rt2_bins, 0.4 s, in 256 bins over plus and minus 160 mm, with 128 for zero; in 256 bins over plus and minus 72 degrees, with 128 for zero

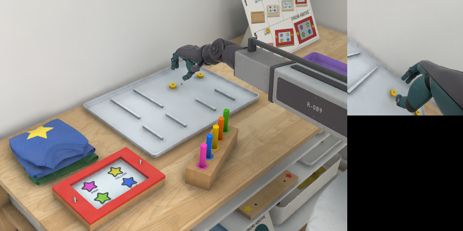R 823 -165 101, 38 -5 -92, 92 -4 39, 39, tips 15 21 122, 24 74 123, 6 74 123, -9 31 78, -18 32 70. Base. Camera -114 811 842, 58 -59 -56, -70 -72 3

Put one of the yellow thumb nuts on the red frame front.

0 147 59 113 130 148 127 148 128 128 128 128 128 128 128 128 128 128 128 128 128 128 128 128 128 128
